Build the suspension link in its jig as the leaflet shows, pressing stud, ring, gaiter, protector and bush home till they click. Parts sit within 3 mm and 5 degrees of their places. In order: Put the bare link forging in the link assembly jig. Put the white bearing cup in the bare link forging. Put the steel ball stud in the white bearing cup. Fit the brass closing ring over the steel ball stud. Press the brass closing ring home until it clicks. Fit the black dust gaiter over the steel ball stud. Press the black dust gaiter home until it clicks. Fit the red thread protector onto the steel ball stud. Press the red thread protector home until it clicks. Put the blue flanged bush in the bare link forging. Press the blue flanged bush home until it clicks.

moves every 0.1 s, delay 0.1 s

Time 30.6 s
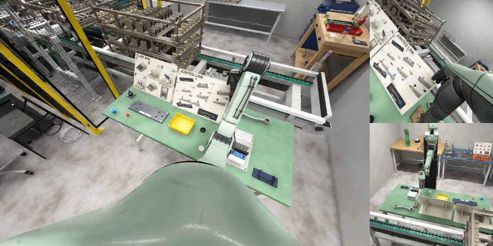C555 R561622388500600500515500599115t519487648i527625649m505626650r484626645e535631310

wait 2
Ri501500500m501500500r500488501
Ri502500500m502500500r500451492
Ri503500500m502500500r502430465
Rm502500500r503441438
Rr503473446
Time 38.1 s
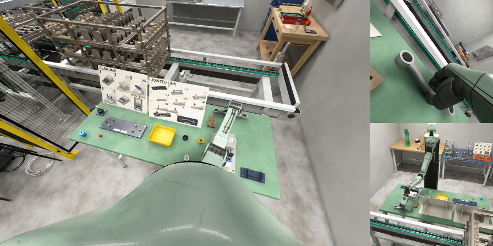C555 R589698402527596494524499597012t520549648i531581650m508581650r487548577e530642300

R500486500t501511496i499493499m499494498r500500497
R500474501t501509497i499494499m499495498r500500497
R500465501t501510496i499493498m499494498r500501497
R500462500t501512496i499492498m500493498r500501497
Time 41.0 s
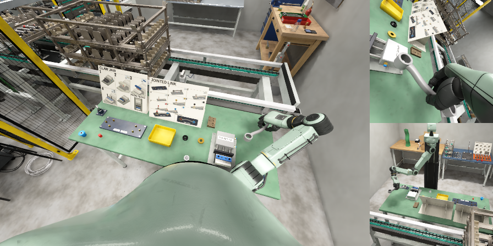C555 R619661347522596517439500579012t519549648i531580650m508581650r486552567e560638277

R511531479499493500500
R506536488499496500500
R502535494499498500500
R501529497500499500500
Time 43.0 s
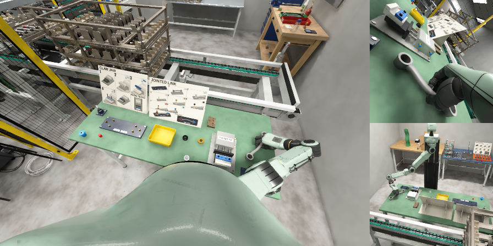C555 R626699338508598520426492567012t519549648i531580650m508581649r486552567e570629274

hold
Rt500499500i500501500m500501500
Rt500499500i500501500m500501500
Rt500497500i500503500m500503500
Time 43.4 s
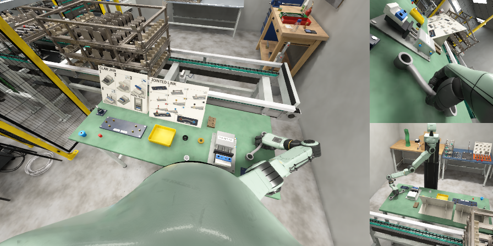C555 R626699338508598520426492567016t519547648i531582650m508582650r486552567e570629274

Rt500492500i500506500m500506500r500499503
Rt500488500i500504500m500505500r500499506
Rt500486501i500501500m500502500r500499506
Rt501488501i500498500m500499500r500499506
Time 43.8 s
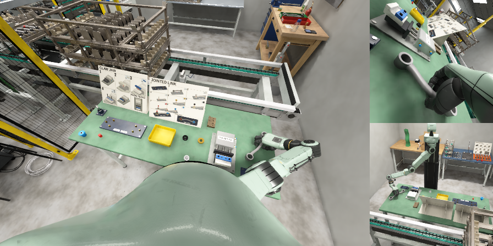C555 R626699338508598520426492567030t519538648i531587650m508588650r487551572e570629275

Rt501490501i500497500m500498500r500498505
Rt501493500m500497500r500498505
Ri500497500m500497500
Rm500497500
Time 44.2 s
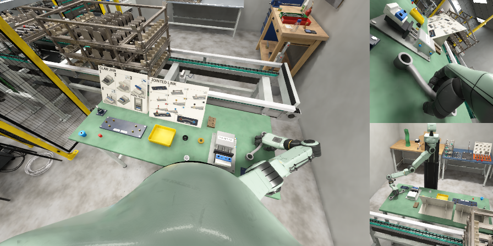C555 R626699338508598520426492567037t519529648i531584650m508585650r487549578e570629275

Ri500497500m500497500r500500501
R500500500500500499500t501498501m500497500
R500498499501500497500t501499501
R499494499503500494500t501500501
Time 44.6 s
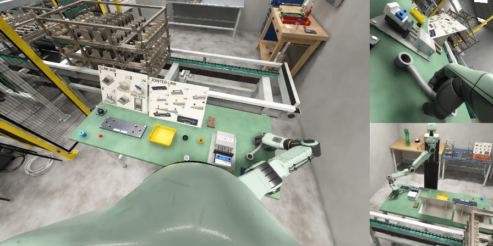C555 R626698338510597520426493567036t519527649i531582650m508582650r487549580e570629274

R498488499505500491500t500503500
R497485499505500489500t500504500
R498485500501505493500
R499487502495511498500
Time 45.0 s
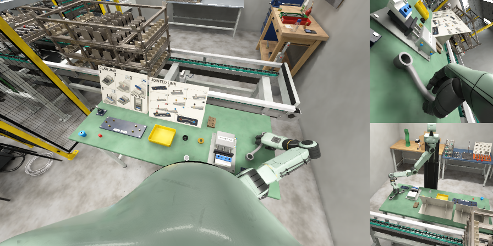C555 R626693338523594525427500568032t520530649i531581650m508581650r487549580e561639271

R500490503491515503500
R501494504489517506500
R501495504489518506500
R500495503490519506500
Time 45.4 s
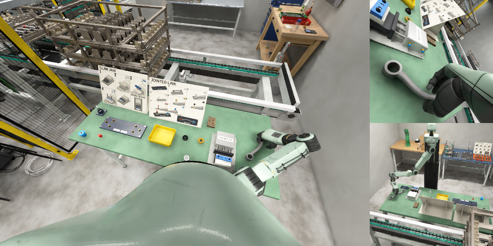C555 R626689338522597506445507583031t520531649i531581650m508581650r487549580e559641272

R501495502491519506500
R502496502491519506500
R501497502491520505500
R501497502491520504500
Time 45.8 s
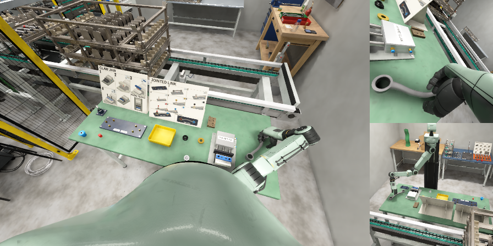C555 R626688338511598486471516594031t520531649i531581650m508581650r487549580e560638276

R501497502492521503500
R501497502493521503500
R501497501494521502500
R502497501494521501500
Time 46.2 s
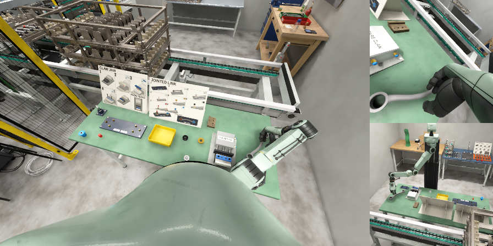C555 R626686338499596473501527596031t520531649i531581650m508581650r487549580e560637279

R501498501495521501500
R501497501496522501500
R500498500496522500500
R501498500496522499500
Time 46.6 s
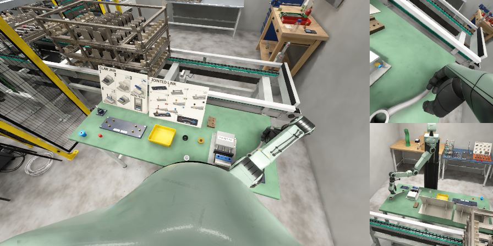C555 R626685338486594468533534588031t520531649i531581650m508581650r487549580e558637281

R501498500497522498500
R501497500498522498500
R500497499499522497500
R500497499500522497500
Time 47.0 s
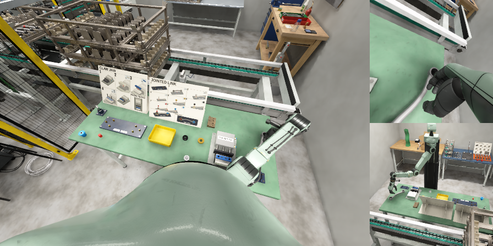C555 R626684338478593471561536570031t520531649i531581650m508581650r487549580e556638282

R500498499500522497500
R500497499500522496500
R499497499501522495500
R499498499502521495500
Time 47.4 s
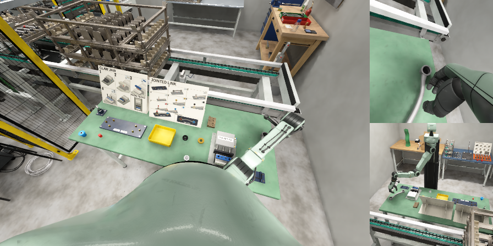C555 R626683338474595480584532544031t520531649i531581650m508581650r487549580e552641282

R499497498503521495500
R499497498503521495500
R499497499504521494500
R499497499504521494500
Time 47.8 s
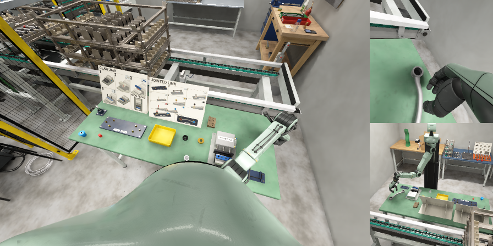C555 R626682338478597493596523515031t520531649i531581650m508581650r487549580e547645281

R498498498505521494500
R498497498505520493500
R497498498506520493500
R497497498506520493500
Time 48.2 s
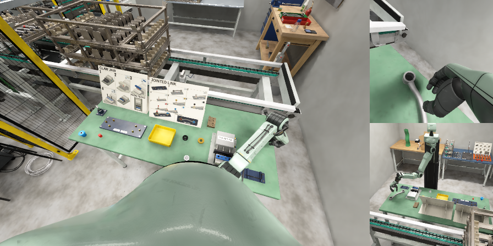C555 R626680338488599507598513485031t520531649i531581650m508581650r487549580e542648280

R497498498506519493500
R497498499506517493500
R496500499505515494500
R497499499505513494500
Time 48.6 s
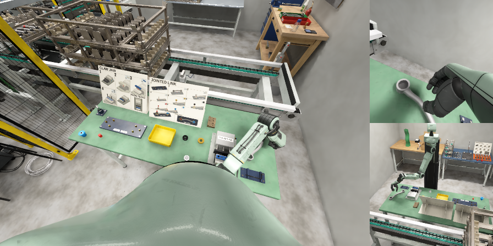C555 R625680338503598519591505459031t520531649i531581650m508581650r487549580e536651279

R496501499505513494500
R495503499506515494500
R496503499506514494500
R496503500504512495500
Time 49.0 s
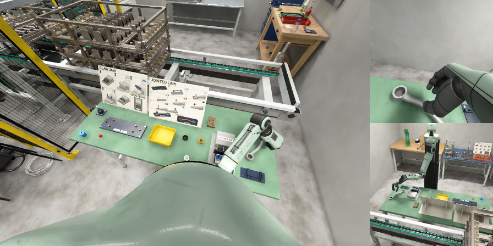C555 R624680337517595525580501440031t520531649i531581650m508581650r487549580e532653278

R497503500503509496500
R498502500502506497500
R499501499501504498500
hold
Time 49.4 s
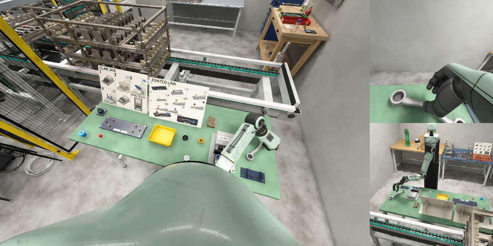C555 R623681337526593527572500430031t520531649i531581650m508581650r487549580e530654278

R500500500
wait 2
R500505500
R500511500
R501518499
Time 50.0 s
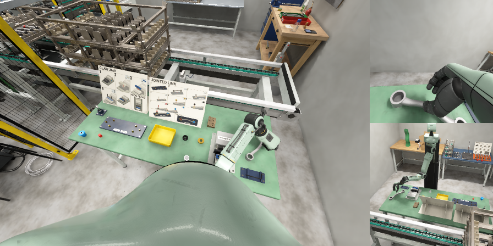C555 R623682337527593526571500430031t520531649i531581650m508581650r487549580e529654278

R501524499
R501527499
R500526500
R499520500
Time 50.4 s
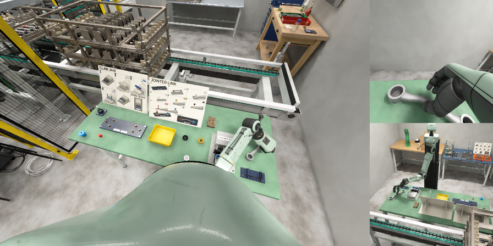C555 R624692337526593526571500430031t520531649i531581650m508581650r487549580e528655277

R499513500
R500506500
R500502500
R500501500
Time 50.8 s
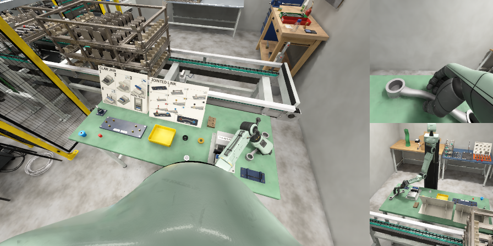C555 R624698337527593526571499430031t520531649i531581650m508581650r487549580e528656276

Rt499503500i500497500m500498501
Rt499506500i500494500m500496501
Ri500494500m500495500
Rt500506500i500494500m500494500
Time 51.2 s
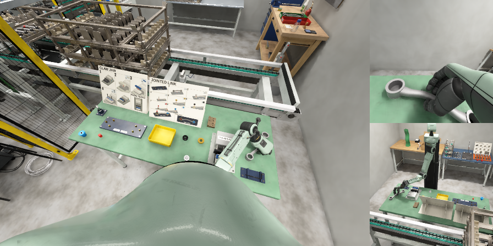C555 R624698337527593526571499430024t519535649i531577650m508579650r487549580e528656276

Rt500501500i500494500m500494500
Rt500500499i500494500m500495500
Ri500494500m500495500
Ri499499500m500495500
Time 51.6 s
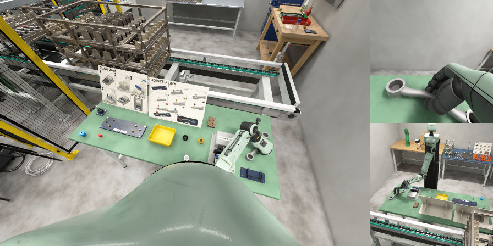C555 R624698337527593526571499430016t519536649i531571651m508572650r487549580e528656276

Rm500495500
Rt500501500i499497499m500499500
Rt501508498i499493498m500498498r500500499
Rt502515496i499491497m499495497r500500496
R500499500t502518495i499490497m499493497
R500492500r500500496
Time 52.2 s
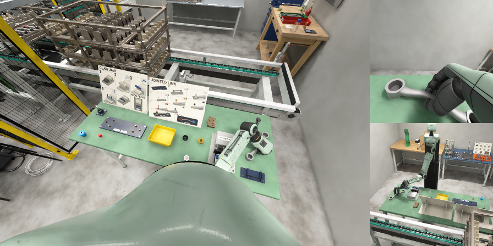C555 R624698337527593526571500430012t519537648i531568650m508568649r487549577e528656276

R500483500t501513497i499492498m500495498r500500497
R500472501r500500497
R500466500t503515496i498493497m500494497r500501497
R500464500t503517495i498492497m499493497r500501497
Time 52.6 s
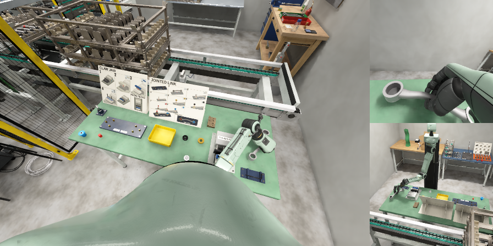C555 R624690337527593526571500430012t518537649i531567650m508569650r487549573e528655276

R500468500t504517495r500501497
R500474500r500501497
R500481500r500501497
hold
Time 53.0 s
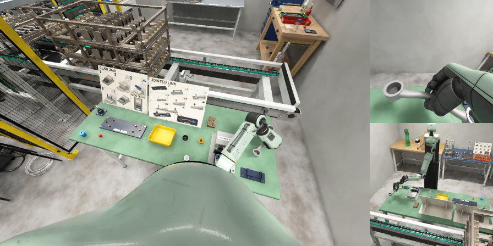C555 R624677337527593527571500430012t518537648i531567650m508569650r487550569e530654279

R500498499
hold
hold
R495492500501499501500
R489486501501498501500
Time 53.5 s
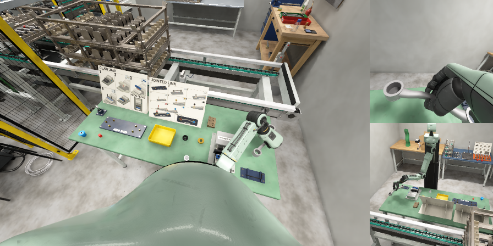C555 R624676337527593526571500430012t518537648i531567650m508569650r487551568e530653279

R478487502500496500500
R467491502499495500500
R458495503500494500500
R452498504500492500500
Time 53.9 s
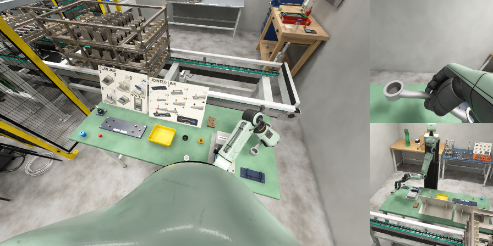C555 R614671338525593528575500434012t519537648i531567650m508569650r487551568e526656278

R449499504500491500500
R448499504500490500500
R448500504500489501500
R448500504500489501500
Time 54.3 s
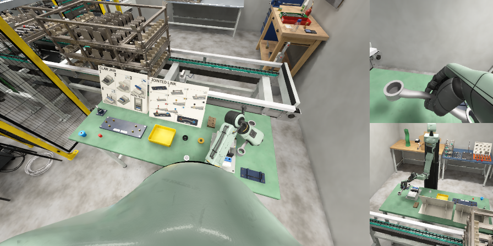C555 R592670340522593531583499444012t519537648i531567650m508568650r487551568e514661270

R449500504500489501500
R449500504500488501500
R448499504500487501500
R448499504500486501500
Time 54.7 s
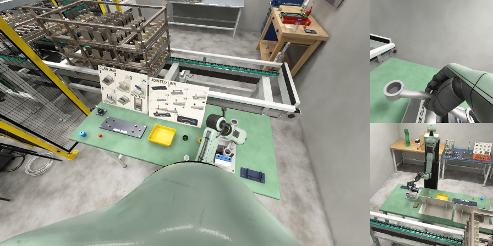C555 R569671342516593534591499460012t519537648i531567650m508568650r487551568e505664262

R449500505500486501500
R449500506500486501500
R449499508500486501500
R449500509500485502500
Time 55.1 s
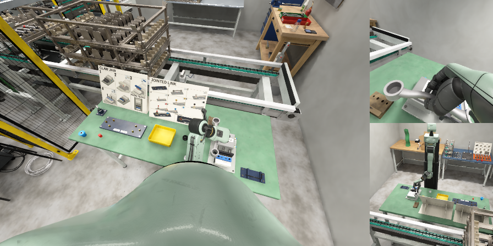C555 R546671344509593536598499479012t519537648i531567650m508568650r487551568e500665254

R449500510501485502500
R450500510500485501500t504517495i498491496r500501500
R450499511500484501500
R450499513500484501500
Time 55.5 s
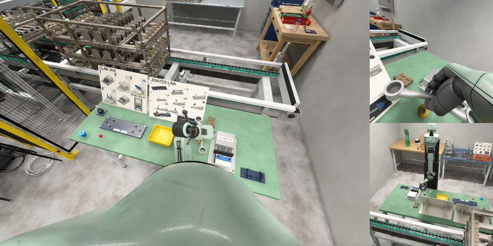C555 R523671349500593537600499501011t519537648i531567650m508568650r487551568e498666251

R450499513500484501500
R449499513500484502500
R449499512500484502500
R449499513500484501500
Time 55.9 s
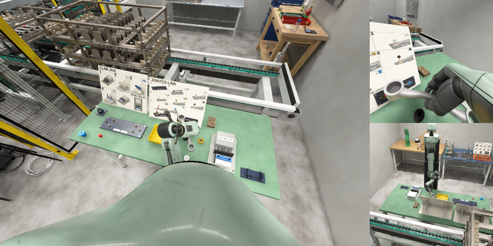C555 R503671353493593536598499522012t519537648i531567650m508568650r487552568e495666252

R450499513500484501500
R450499513500484501500
R449499513501485501500
R449499513501485501500
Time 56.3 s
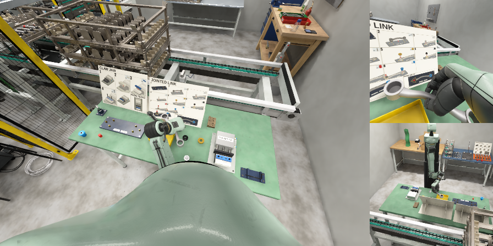C555 R477671360483593533588499547011t519537648i531567650m508568650r487552568e492665257

R449499513500485501500
R449499513500485501500
R449498514500485501500
R449499513500486501500
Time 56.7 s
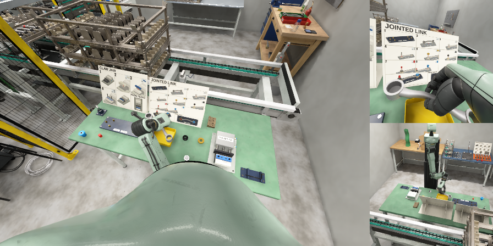C555 R455671365476593528576499566011t519537648i531567650m508568650r487552568e486663263

R449499513500486501500
R449498513500486501500
R449498513500487502500
R449498513500488501500
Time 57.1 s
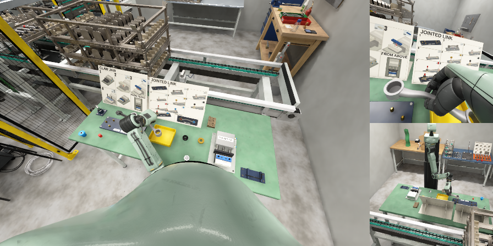C555 R432671371471593522560500580011t519537648i531567650m508568650r487552568e478660270

R449498513501489501500
R449498513501489501500
R449499513500489501500
R451501513500490501500
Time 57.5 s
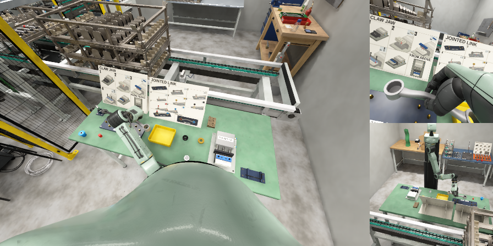C555 R409671377467593517545500589011t519537648i531567650m508568650r487552568e468655278

R456509512500492501500
R462517509501493501500
R471521507501494501500
R479521506500495501500
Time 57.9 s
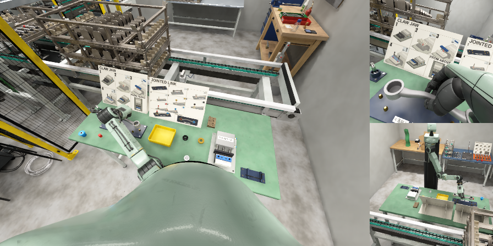C555 R389676381466593512533500594012t519537648i531567650m508568650r487552568e459648284

R485517504
R490511502501498501500
R495505501
R499500501500500501500
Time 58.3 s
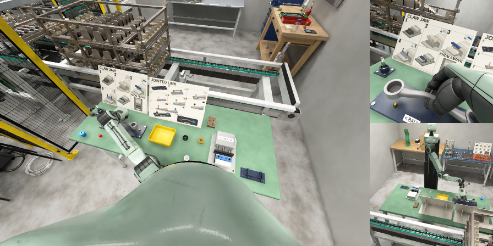C555 R382684383465593510528500596012t519537648i531567650m508568650r487552568e456646286

hold
hold
hold
hold
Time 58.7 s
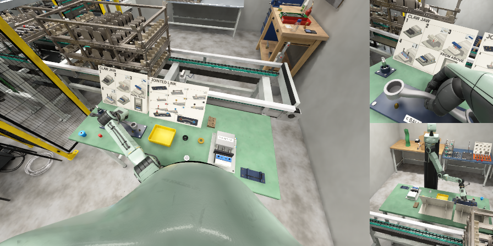C555 R381684384464593510528500596011t519537648i531567650m508568650r487552568e456646286

R501504501499501500500
R501510503497502499500t505517495m500494497
R500512504497502499500
R500511503498502500500
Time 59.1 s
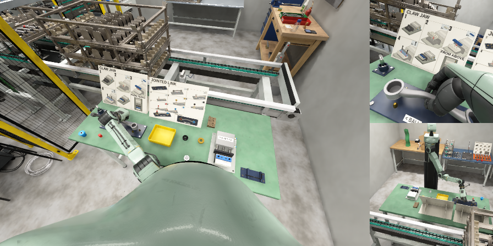C555 R382687385465593509530502595012t519537648i531567650m508568650r487552568e456645287

R501509501
R500505500
R500504499
R500505499
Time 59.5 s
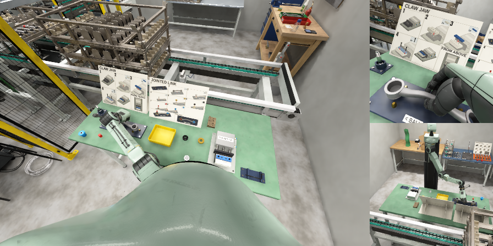C555 R381691385465593508531503595012t520537649i531567650m508568649r487552568e455644288

R501506499
R501505500
R500505500
R500504500
